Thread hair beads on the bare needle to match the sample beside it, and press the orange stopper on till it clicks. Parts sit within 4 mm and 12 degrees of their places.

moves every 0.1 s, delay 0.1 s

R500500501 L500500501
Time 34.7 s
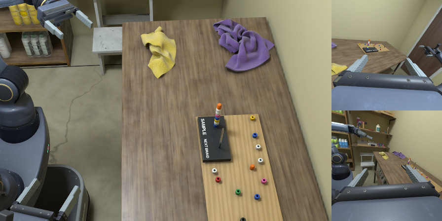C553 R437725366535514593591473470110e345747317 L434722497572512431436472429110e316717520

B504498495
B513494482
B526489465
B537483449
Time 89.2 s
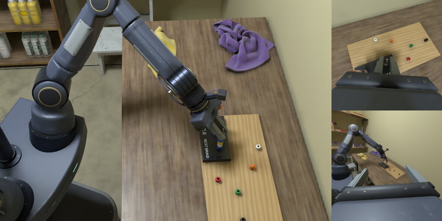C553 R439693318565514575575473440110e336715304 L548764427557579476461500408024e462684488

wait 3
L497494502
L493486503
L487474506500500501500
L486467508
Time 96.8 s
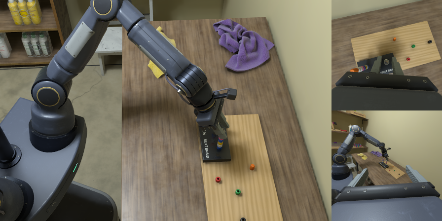C553 R439693318565514575575473440110e335714304 L549761427548587486471501404029e465685485

L487475504
L485467504499498499500
L493470497499494496500
L506482487499490495500
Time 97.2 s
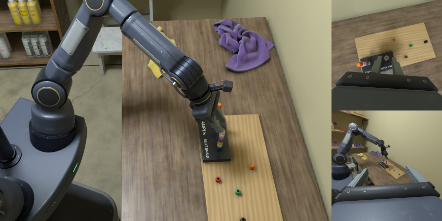C553 R439693318565514575575473440110e335714304 L544752428549586486473500404029e459681486

L522500476499487493500
L532515472499486492500
L536525470499487492500
L535529474499488493500
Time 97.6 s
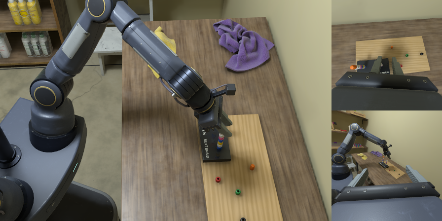C553 R439693318565514575575473440110e336714304 L552750419558581494489501401029e465682477

L531535483499491495500
L528542491500495496500
L523544498500498498500
L519541501
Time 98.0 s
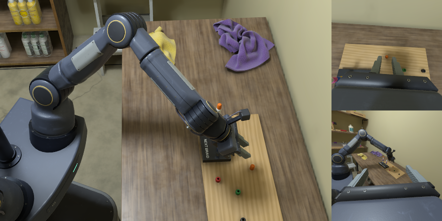C553 R439693318565514575575473440110e335714304 L565765411564577502502500400029e477692464

L514530503
L507518502
L503508501
hold
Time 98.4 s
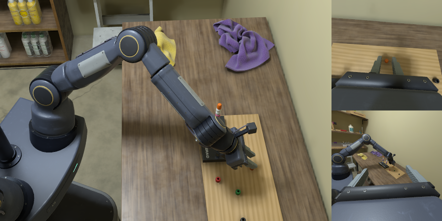C553 R439693318565514575575473440110e335714304 L571778411564577502503500400029e483700460

L500500501
hold
hold
L501503501
L502506501
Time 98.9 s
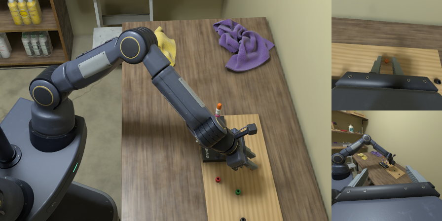C553 R439693318565514575575473440110e335715304 L572779411564576502503500400029e483700460

L504511501
L504513501
L502512501
L500509501
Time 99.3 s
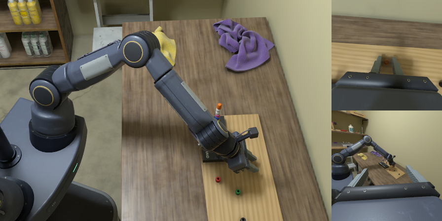C553 R439693318565514575575473440110e335715304 L573784411564577502503500400029e485703459

hold
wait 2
L499500501500500500480
hold
hold
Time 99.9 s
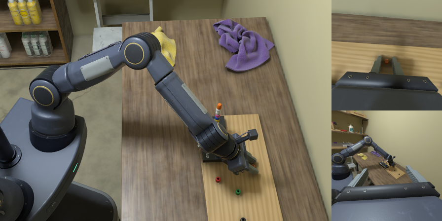C553 R439693318565514575575473440110e335715304 L573786411564576502503500400029e486704459

hold
hold
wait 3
L500492501
L499483501
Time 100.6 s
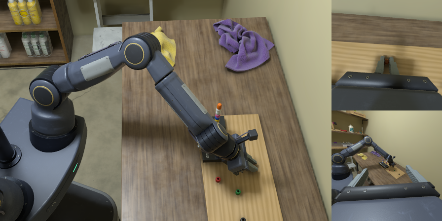C553 R439693318565514575575473440110e335715304 L573786411564577502503500400013e486704459

L498468502500501500500
L496456503500502500500
L489450508499504500500
L479451514499506500500
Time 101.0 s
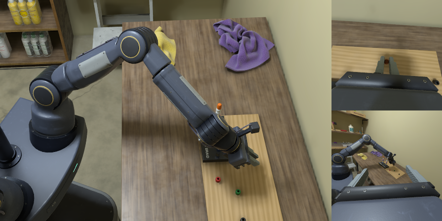C553 R439693318565514575575473440110e335715304 L573774411564576501501501400013e483699461

L468459522500508500500
L461467526500510500500
L460476526500509500500
L463483524500508501500
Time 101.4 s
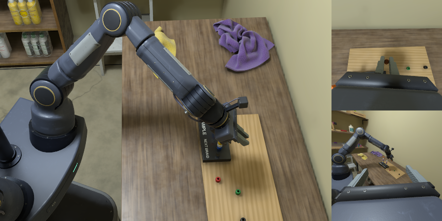C553 R439693318565514575575473440110e335715304 L561757419565576494490500400013e470686475

L472491519
L482499513
L491502506
L496501503
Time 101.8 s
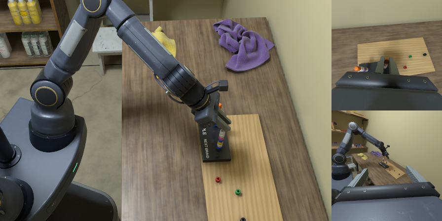C553 R439693318565514575575473440110e336715304 L549752426564576489483500401013e459680483

hold
L499499502
hold
hold
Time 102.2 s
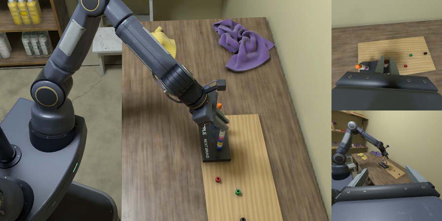C553 R439693318565514575575473440110e336714304 L548752427563577489483500401013e458679484

L499502501500501499490
L500505500
L500506501500500500500
L499507501
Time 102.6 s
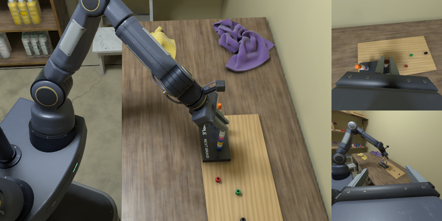C553 R439693318565514575575473440110e336714304 L549754427564576489483500402013e458679484

L499506501
L499505501
L499503501
L499502501
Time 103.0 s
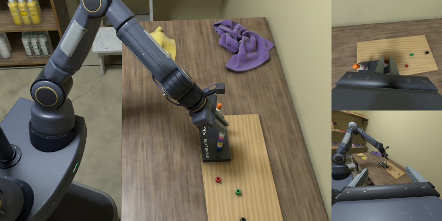C553 R439693318565514575575473440110e335714304 L549756427564576489483500401013e459680483

hold
hold
L499505501
L499509501
L499512501
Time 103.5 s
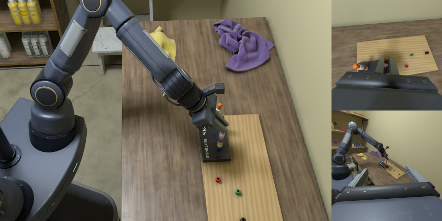C553 R439693318565514575575473440110e336714304 L548756427564576489483500401013e459680483

L499515501
L499517502
L500518502
hold
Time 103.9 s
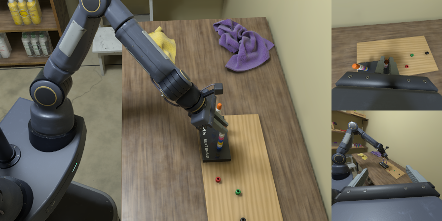C553 R439693318565514575575473440110e336714304 L548756427566574489483500402013e459680483

hold
L500514502
L500510502
L500506502
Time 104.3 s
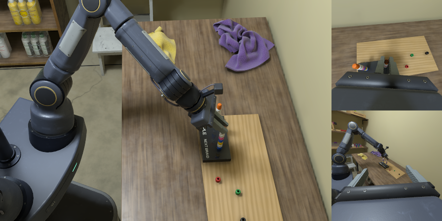C553 R439693318565514575575473440110e336715304 L548756427566575489483500402013e459680483

L500503502
hold
hold
L499501501
L500500501500500501519
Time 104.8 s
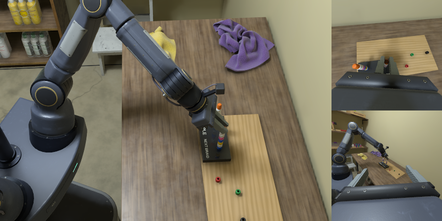C553 R439693318565514575575473440110e336715304 L548756427564576489483500402013e459680483

hold
L499500502500500500500
hold
L499499501
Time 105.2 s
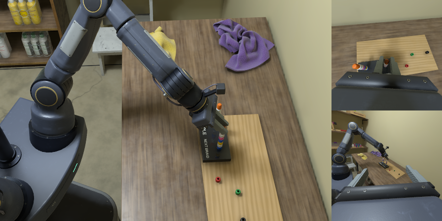C553 R439693318565514575575473440110e336714304 L548756427563576489483500402025e459680483

hold
L499498501500500500505
L495494502
L489488503500500500522
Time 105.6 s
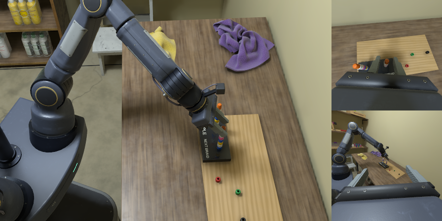C553 R439693318565514575575473440110e336714304 L548756427564576489483500402037e459680483

L478478504
L469470506500500500540
L464465507500500500538
L466466506500500500537
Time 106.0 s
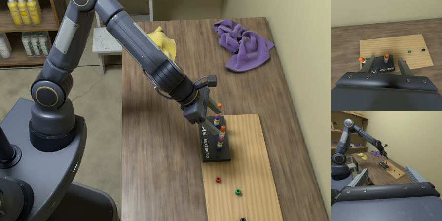C553 R439693318565514575575473440110e336714304 L540748429564576489483500402073e449675486

L474474505
L483484504
L492493502
hold
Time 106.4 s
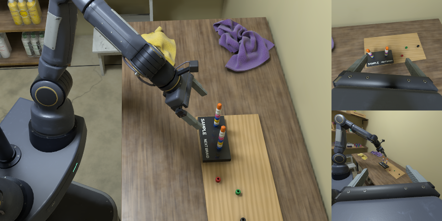C553 R439693318565514575575473440110e336714304 L529737430564576489483500402110e436671488

hold
hold
hold
hold
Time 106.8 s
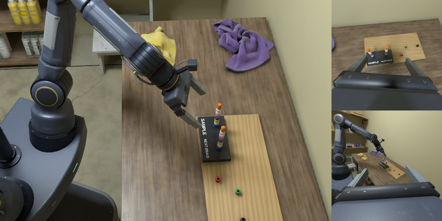C553 R439693318565514575575473440110e336714304 L529736430564576489483500402110e436671488

hold
hold
hold
hold
